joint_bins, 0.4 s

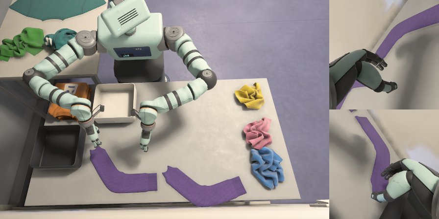R joints 99 69 -69 108 95 -85 80, 600 -168 858, -10 -3 -99, 98 18 -10, 44, tips 13 11 105, 18 67 105, 3 68 105. L joints 107 52 -77 96 91 -83 87, 629 65 855, -7 1 -100, -98 18 7, 44, tips 13 -11 105, 17 -67 105, 3 -68 105. Torso joints 105. Base. Camera 901 174 1797, -42 -2 -91, 3 100 -3

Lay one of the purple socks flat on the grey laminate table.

123 124 122 128 105 126 162 132 128 129 128 128 128 128 128 128 128 118 110 132 79 110 149 95 124 128 124 128 128 130 128 128 130 128 128 128 128 128
